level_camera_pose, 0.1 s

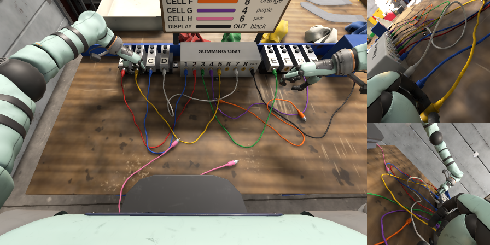R 320 384 318, -29 96 4, -94 -30 14, 14, tips 14 21 91, 14 58 92, 5 36 62. L -191 485 472, 0 100 -6, -100 0 3, 2, tips 16 -28 90, 15 -47 92, 6 -38 53. Base. Head 0 57. Camera 527, 0 89 45, 100 0 0
R580596330471596504406470514014t500500500i500500500m500500500 L452621368500600494400500503002t500500500i500500500m500500500 B500500500 E500500

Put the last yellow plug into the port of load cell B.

R580596330471596504406471514014m500500499 L452621368500600494400500503000t500495498i501506497
